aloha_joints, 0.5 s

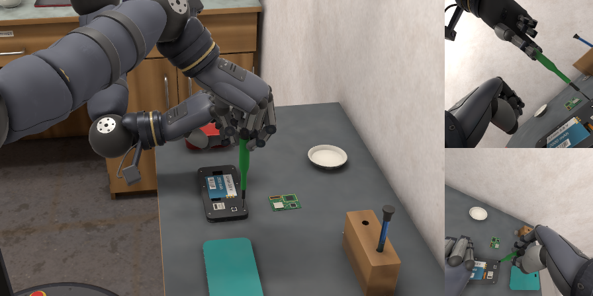R joints 35 40 -64 115 12 -80 72, 491 -149 1025, 3 0 -100, 99 -10 3, 7, tips 16 33 124, 24 54 126, 7 56 125, -10 43 56, -22 42 51. L joints 21 -2 -86 60 -75 -90 107, 485 -37 961, 84 25 -49, -51 3 -86, 0, tips 21 -44 80, 18 -48 125, 6 -43 74, -10 -40 67, -22 -39 60. Torso joints 923. Base. Camera 509 -868 1489, -6 83 -56, 100 7 -1
[0.372, -0.030, -1.509, 1.046, -1.304, -1.565, 1.862, 0.00, 0.021, -0.044, 0.080, 0.018, -0.048, 0.125, 0.006, -0.043, 0.074, -0.010, -0.040, 0.067, -0.022, -0.039, 0.060, 0.608, 0.703, -1.116, 2.005, 0.210, -1.391, 1.253, 0.07, 0.016, 0.033, 0.124, 0.024, 0.054, 0.126, 0.007, 0.056, 0.125, -0.010, 0.043, 0.056, -0.022, 0.042, 0.051, 0.923, 0.000, 0.000, 0.000]

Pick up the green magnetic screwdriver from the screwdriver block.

[0.372, -0.030, -1.509, 1.045, -1.304, -1.565, 1.862, 0.00, 0.021, -0.044, 0.080, 0.017, -0.048, 0.124, 0.006, -0.043, 0.075, -0.010, -0.040, 0.067, -0.022, -0.039, 0.060, 0.611, 0.703, -1.111, 1.993, 0.224, -1.381, 1.247, 0.00, 0.018, 0.048, 0.120, 0.022, 0.044, 0.122, 0.006, 0.050, 0.122, -0.011, 0.042, 0.056, -0.022, 0.042, 0.051, 0.923, 0.000, 0.000, 0.000]
